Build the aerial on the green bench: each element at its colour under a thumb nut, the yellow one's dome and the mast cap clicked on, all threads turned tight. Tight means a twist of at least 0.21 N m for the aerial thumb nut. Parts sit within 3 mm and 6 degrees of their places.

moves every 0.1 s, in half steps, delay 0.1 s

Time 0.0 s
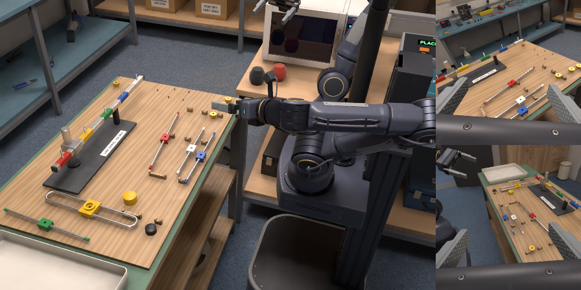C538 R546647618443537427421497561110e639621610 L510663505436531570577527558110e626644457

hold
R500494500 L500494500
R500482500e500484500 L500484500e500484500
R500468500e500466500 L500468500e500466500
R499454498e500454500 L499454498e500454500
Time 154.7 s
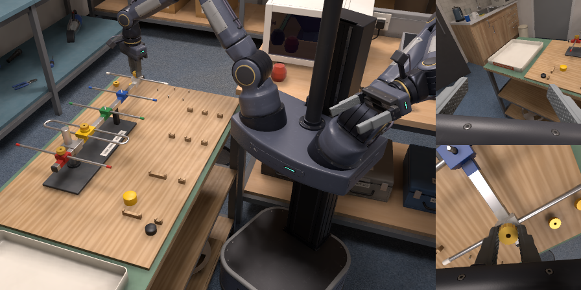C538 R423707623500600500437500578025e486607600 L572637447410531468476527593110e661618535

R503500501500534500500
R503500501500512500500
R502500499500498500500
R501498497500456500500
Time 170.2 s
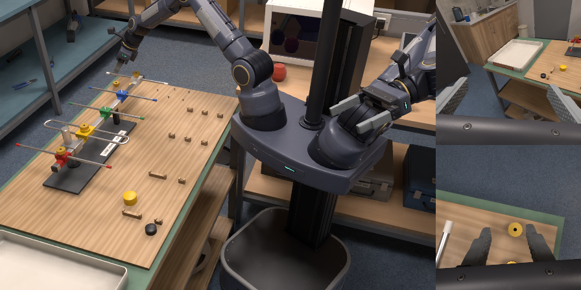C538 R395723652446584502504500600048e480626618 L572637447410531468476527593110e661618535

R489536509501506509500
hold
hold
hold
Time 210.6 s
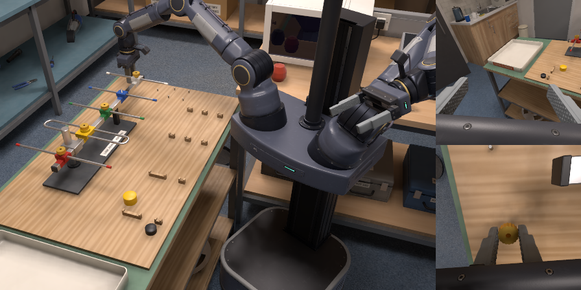C538 R412725648500600500472500404027e476629617 L572637447410531468476527593110e661618535

R502404451500466500500
R503416446500462500500
R505432445502462499500e523460480
R503448446500462500500
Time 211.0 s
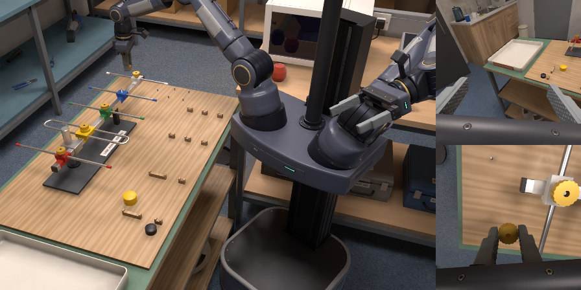C538 R412708640500600500493500400027e480620613 L572637447410531468476527593110e661618535

R503460446499460498500
R502468444499460498500
R503474443500462500500
R503480446500462500500
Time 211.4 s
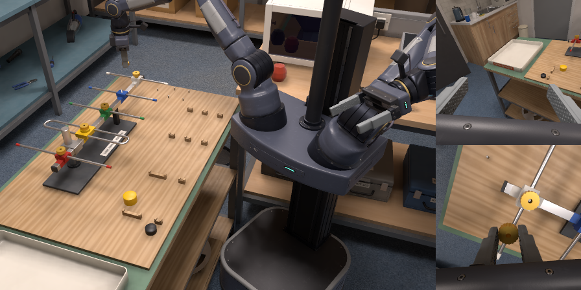C538 R413699627501600500524500403027e484613608 L572637447410531468476527593110e661618535

R503484446500462500500
R502488444500462500500
R502490444500462500500
R503492446500462500500
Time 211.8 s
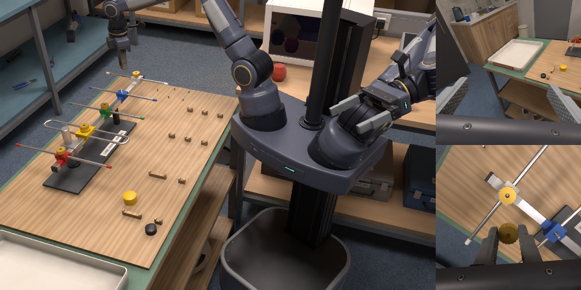C538 R413696617500600500547500412027e485610606 L572637447410531468476527593110e661618535

R503494446498460501500
R503494446498462501500
R503496446500462500500
R503498446500462500500
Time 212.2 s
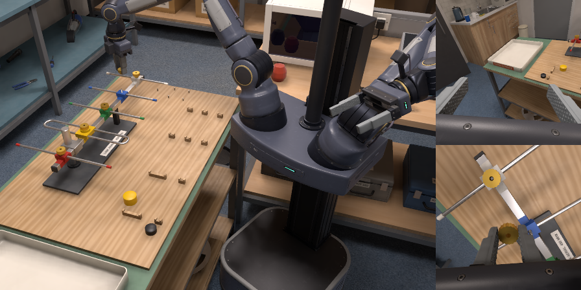C538 R413695605500600500572500430027e486608603 L572637447410531468476527593110e661618535

R502498448500464500500
R502498458500472500500
R502498470500478500500
R502498484
